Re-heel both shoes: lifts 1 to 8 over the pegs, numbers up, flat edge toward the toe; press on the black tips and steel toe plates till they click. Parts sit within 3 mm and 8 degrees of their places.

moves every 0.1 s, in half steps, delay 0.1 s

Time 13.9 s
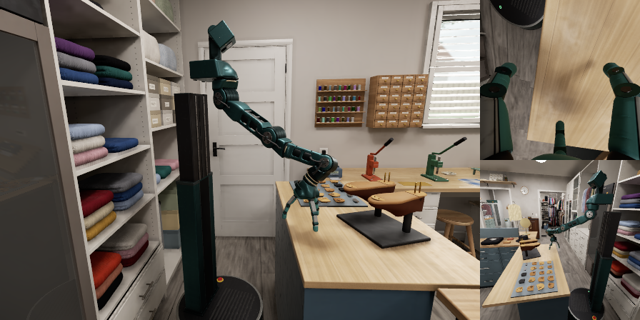C512 R566608483500600500595500469148t500416653i573542653m427542653e537529521

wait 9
R504498498498498498500
R523494483489492488500
R547486468479484479500
R566470465471474471500
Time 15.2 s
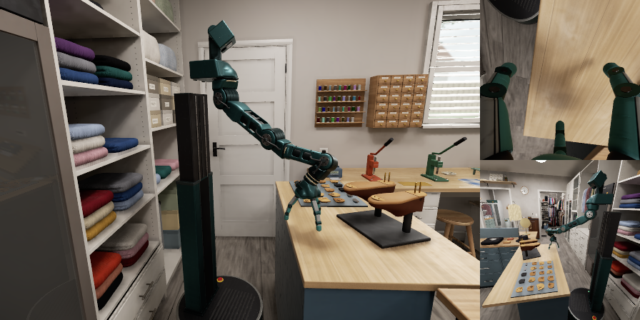C512 R569607481506600495596493472148t500416653i573542653m427542653e536531522

R575452471467464472500
R571432487465456480500
R562416501463450488500
R551406514466446498500
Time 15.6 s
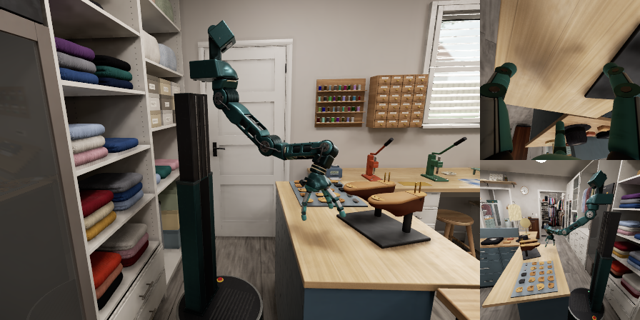C512 R584595475526594477596474504148t500416653i573542653m427542653e535539529

R539404524466446508500
R528408543469444515500
R519418561471442523500
R510434580475444527500
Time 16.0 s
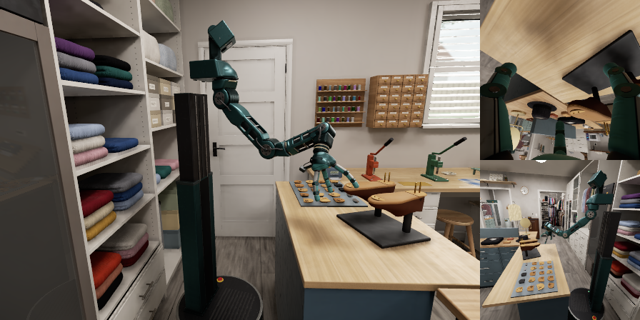C512 R592575482532589468587486547148t500416653i573542653m427542653e536545539

R506450596481446527500
R503464604487448525500
R501474606491448522500
R501482606495448520500
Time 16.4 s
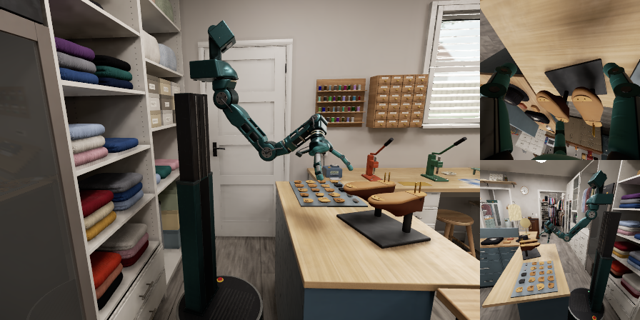C512 R593565502528590468563508577148t500416653i573542653m427542653e536550551

R501484606497448518500
R499486606499448518500
R497490606501446516500
R497492606505442514500
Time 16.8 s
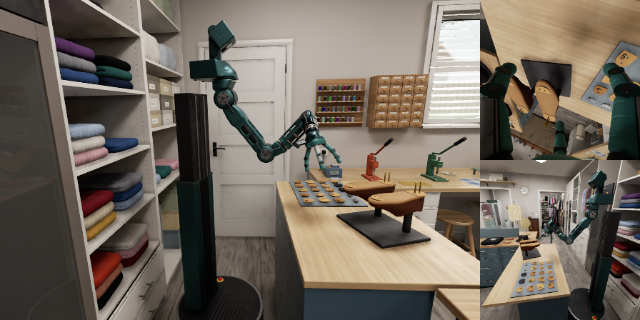C512 R593562525527593476528516595148t500416653i573542653m427542653e534554562

R499492606505438514500
R501488606503434514500
R505486606501432512500
R517480601498430508500
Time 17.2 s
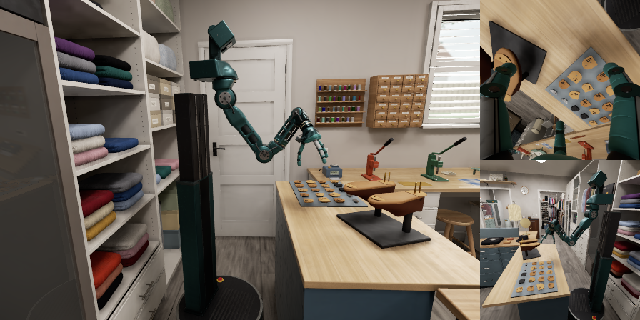C512 R593560548525596490481515597148t500416653i573542653m427542653e531557570

R526474595496434504500
R530472585494444500500
R525476569496458498500
R516484539498478498500
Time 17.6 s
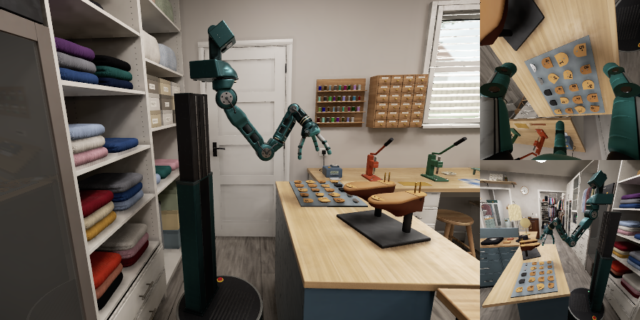C512 R598555567525597497441518578148t500416653i573542653m427542653e533555577

R505494514
hold
R500500498502500500500
R500500498
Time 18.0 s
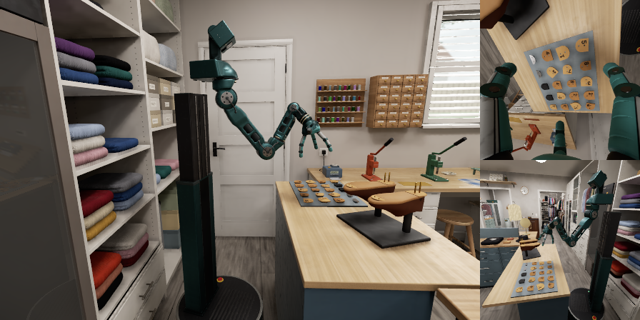C512 R599553571526597498436519575148t500416653i573542653m427542653e534554579

hold
R502498500
R514490499502508498500
R526480497504516496500
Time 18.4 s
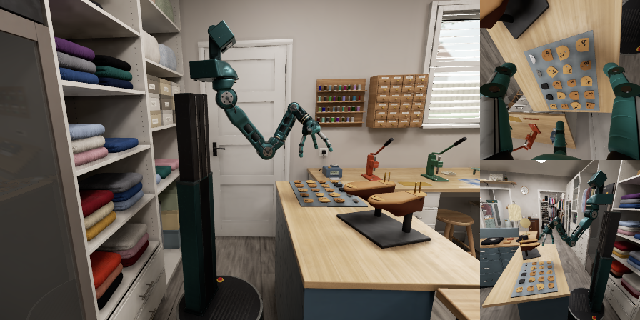C512 R599553570526597499436518575148t500416653i573542653m427542653e534554579

R534472496508522494500
R536472498508524494500
R538472498508526492500
R536470498508526492500
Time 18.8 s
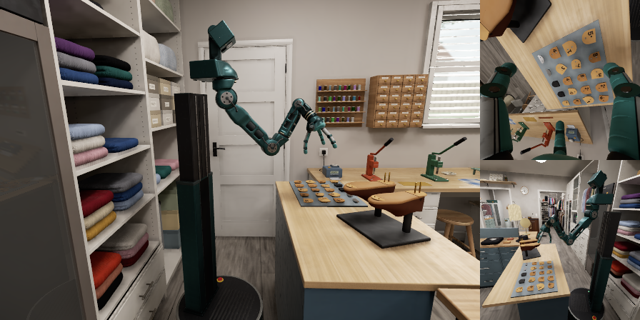C512 R606548570529596499448517584148t500416653i573542653m427542653e541549580

R534470498508524494500
R530474499506520494500
R520486497502512496500
hold
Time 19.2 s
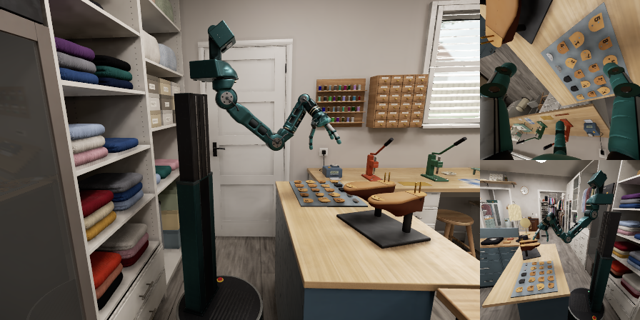C512 R614542569534594498465515593148t500416653i573542653m427542653e547542581

R500500500500500500500
hold
B500500501
B500500510
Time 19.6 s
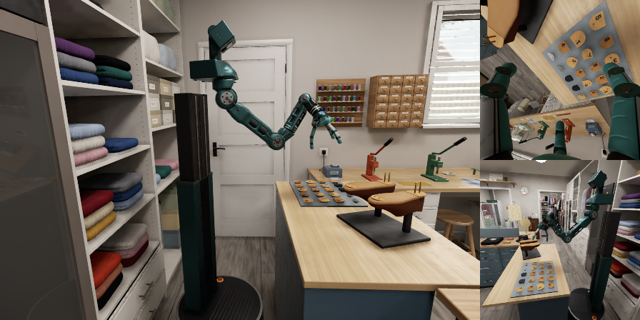C512 R614542569534594498466515593148t500416653i573542653m427542653e548542581

B500500527
R500500502 B500500546
B500500560
R500498506 B500500564
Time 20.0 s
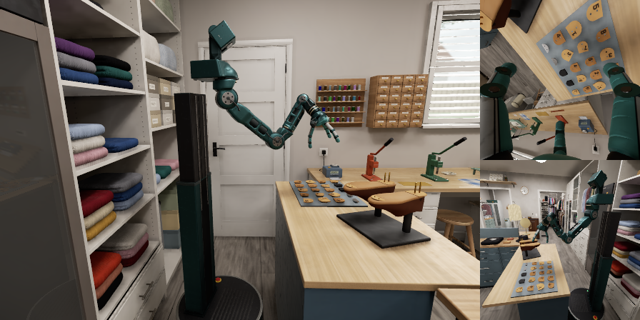C512 R614542583534594501457514589148t500416653i573542653m427542653e547542587

B500500562
B500500552
B500500536
B501500516
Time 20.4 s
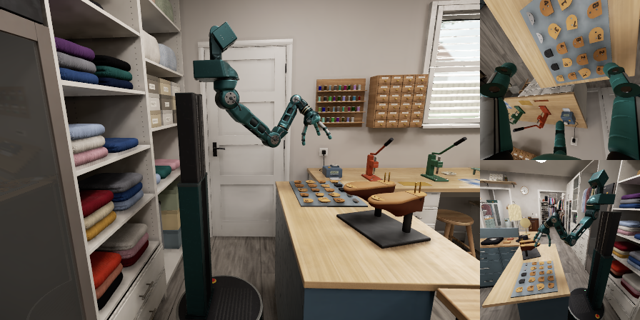C512 R611542609534594507443515581148t500416653i573542653m427542653e544541602

R501500494 B509500503
B523500498
B537500498
R515508499 B543500499
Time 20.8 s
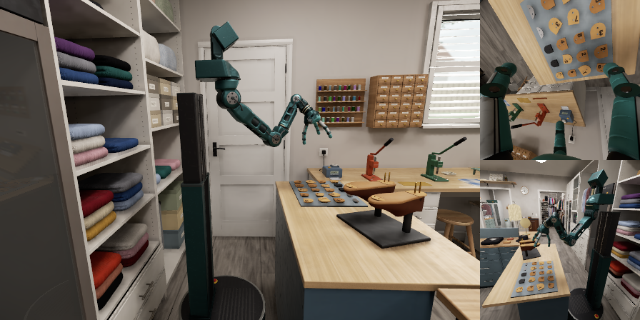C512 R615540610534594507442515580148t500416653i573542653m427542653e548542604

B539500499
B525500500
hold
hold
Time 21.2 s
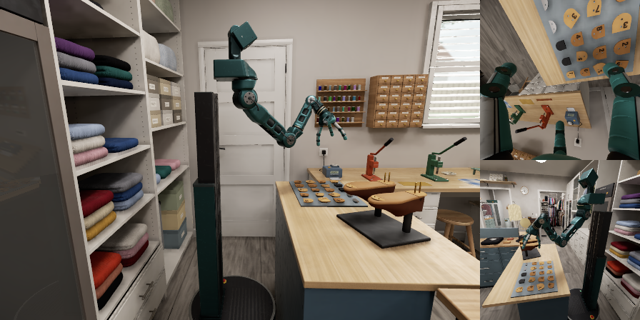C512 R634543609532594507442514580148t500416653i573542653m427542653e563542603

hold
hold
hold
hold
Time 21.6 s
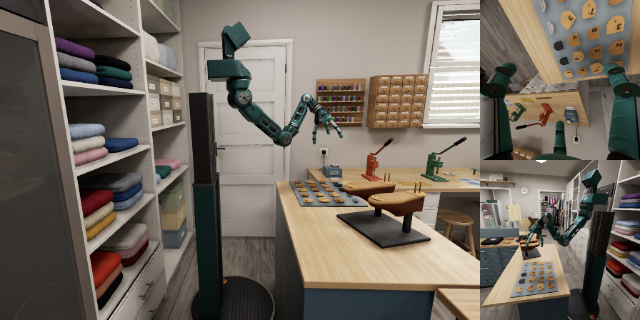C512 R628540609534594507442515580148t500416653i573542653m427542653e563542603

hold
hold
hold
hold
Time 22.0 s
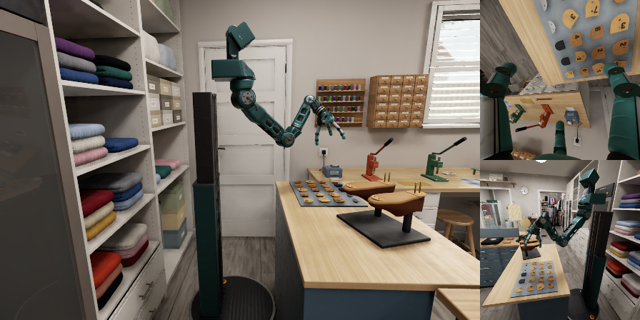C512 R631542609533594507442514580148t500416653i573542653m427542653e563542603

hold
R506508499
R506518499e500514500
R502528500e502526500
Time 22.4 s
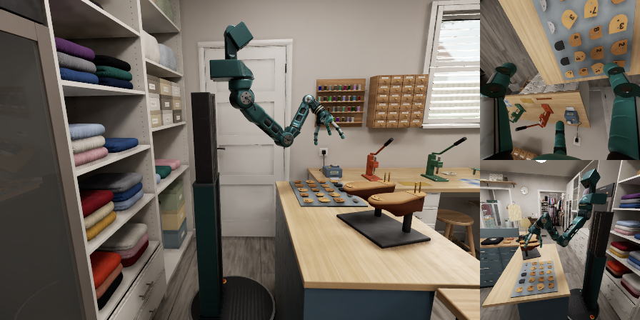C512 R630542609534594507442515580148t500416653i573542653m427542653e563542603

R496534499e502538500
R496540499e500542500
R498552500e496548499
R502554500e496548499
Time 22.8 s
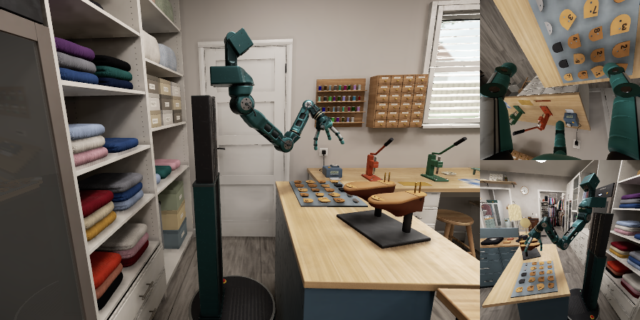C512 R630550609534594507442515580148t500416653i573542653m427542653e563549602

R502548500e498546500
R502542500e502542500
R500544500e500544500
R498542500e500542500
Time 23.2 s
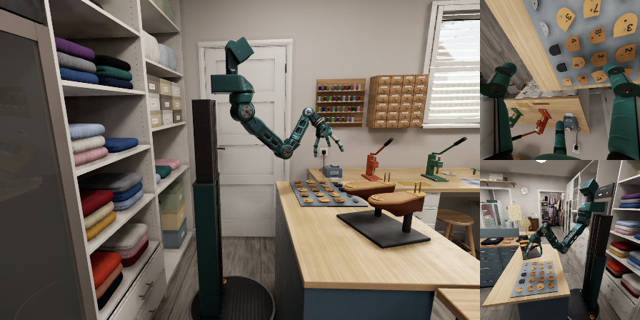C512 R630561609533594507442515580148t500416653i573542653m427542653e562559602

R498542500e500542500
R500542500e500542500
R502542500e502542500
R500540500e502542500
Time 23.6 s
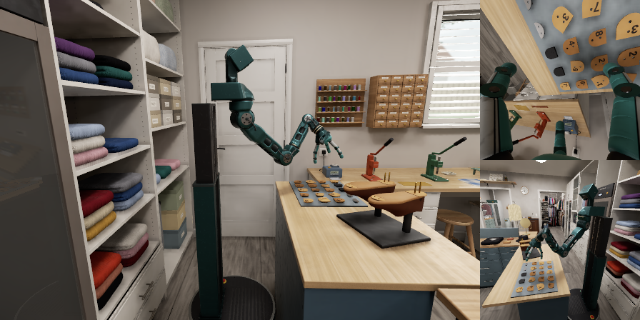C512 R630570609533594507442515580148t500416653i573542653m427542653e562568602

R500542500e502542500
R500542500e500542500
R500544500e500542500
R500544500e500544500
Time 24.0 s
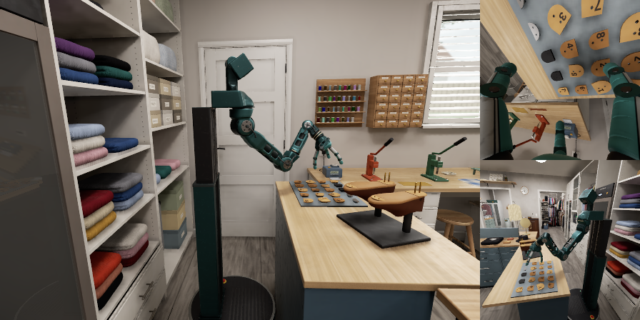C512 R630579609534594507442515580148t500416653i573542653m427542653e562577602

R500544500e500544500
R500540500e502542500
R500538500e502540500
R500534500e504538501
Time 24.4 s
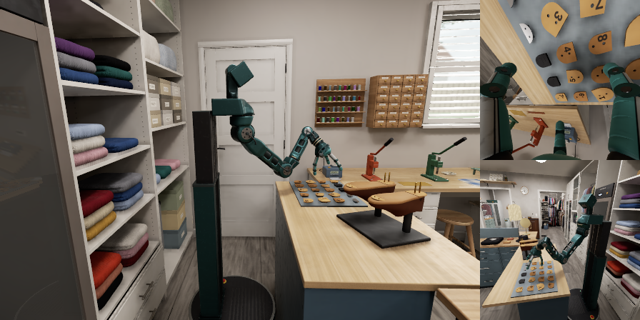C512 R630588609533594507442515580148t500416653i573542653m427542653e562586602

R500528500e506532501
R500516500e504520501
hold
hold
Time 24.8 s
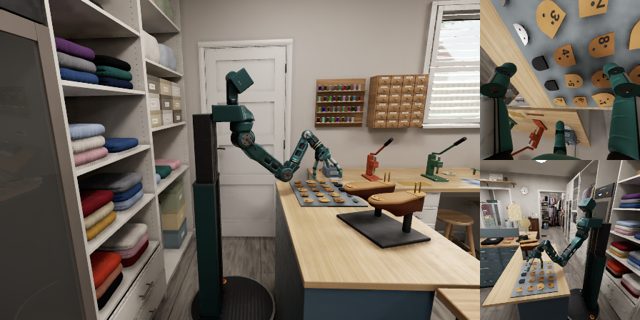C512 R630593609533594507442515580148t500416653i573542653m427542653e563593603

Rt500504500i497498500m503498500
Rt500507502i491495503m505497501
Rt500513504i481489506
Rt500514503i481489504m505497500
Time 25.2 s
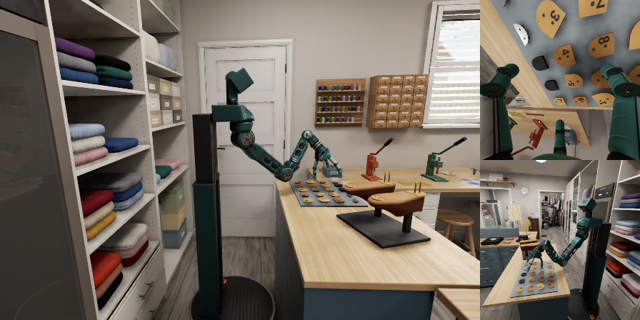C512 R630593609534594507442515580142t500421654i568539654m431540653e563593603

Rt500511502i481489503m505497500
Rt500507500i481489501m505497500
Rt500507500i481489500m506497500
Rt500507500i482490499m506497500
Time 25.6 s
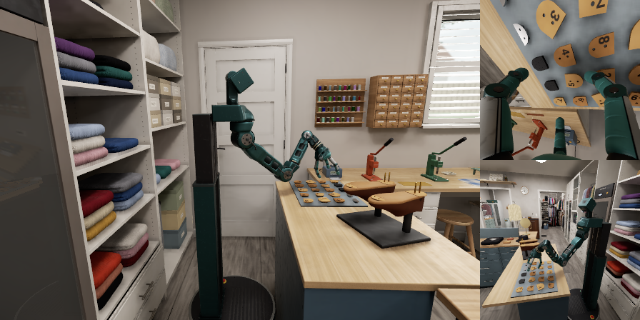C512 R630593609534594507442515580110t500434656i544526658m437537653e563593603

Rt500508499i487493497m506497499
Rt500508498i491495497m506497499
Rt500509498i494496497
Rt500510497i494497497
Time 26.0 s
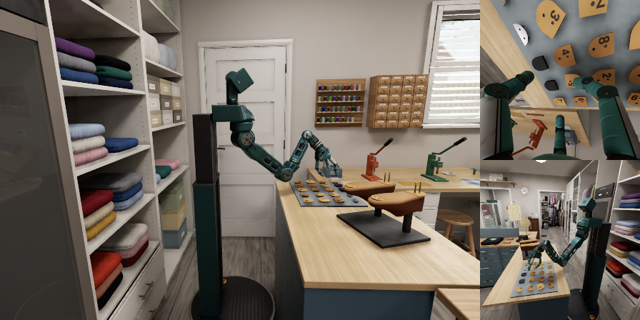C512 R630593609533594507442515580085t500445655i528516655m444532653e563593603

R501500502502502499500t500508498
R515502526519506496500
R529504552537512492500
R540502569553520492500
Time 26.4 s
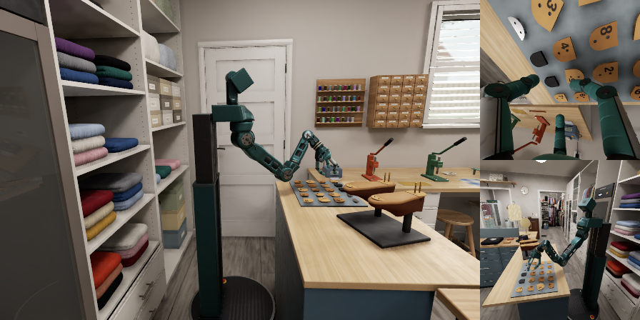C512 R632593613536592515444508583075t500453653i524514653m445532652e563593603

R544498578563526492500
R544492578566530497500
R541490573567532501500
R537486564567534505500
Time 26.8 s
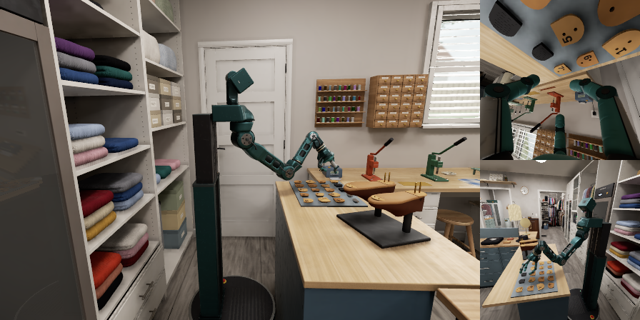C512 R642592630545577545461472588075t500454653i524514653m445532652e566590602

R534484555564536509500
R530484546562538514500
R530486538559540518500
R528490529557542521500
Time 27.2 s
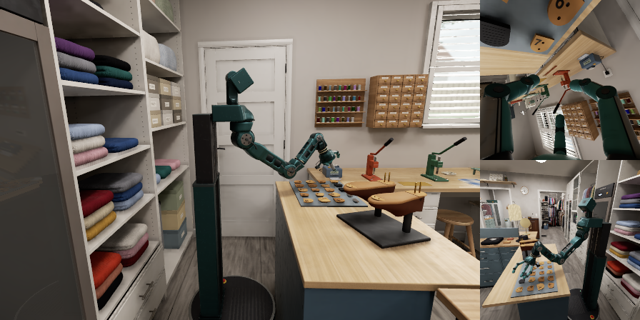C512 R649589642554556562487432572075t500454653i524514653m445532652e568588601

R525492524554542525500
R523496518552542531500
R520498513550544534500
R517504508545544537500
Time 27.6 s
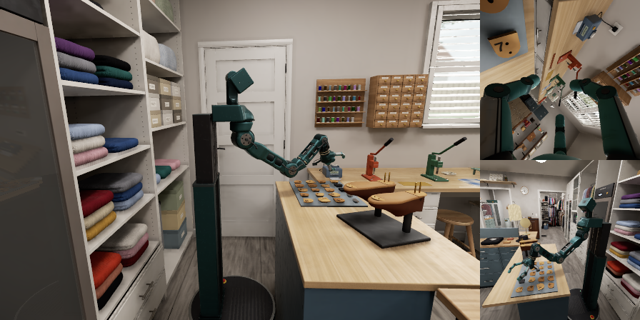C512 R654587646563544564516412545075t500454653i524514653m445532652e570585600

R513508505542544541500
R508514502541544544500
R504516501539544546500
R499520498534542547500
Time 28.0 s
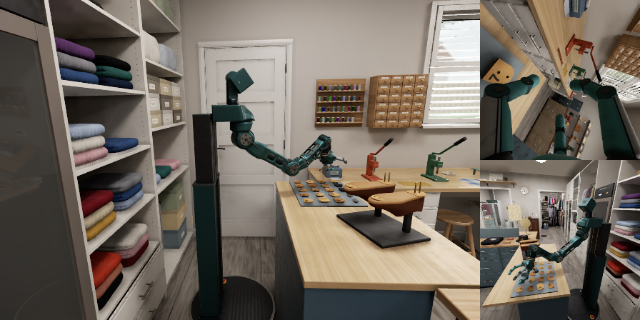C512 R657589648570545556551414505075t500454653i524514653m445532652e572583599

R495522497531542550500
R486526497529540554500
R480526497526540557500
R474524498523538559500
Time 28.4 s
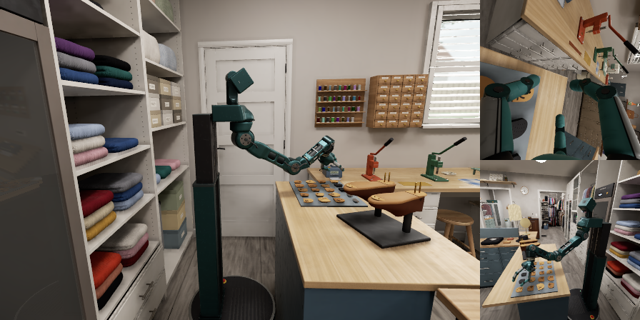C512 R655594647566560545575445464075t500454653i524514653m445532652e574581598

R469522501521536560500
R461522501519534562500
R455518500516532563500
R451512501514530565500
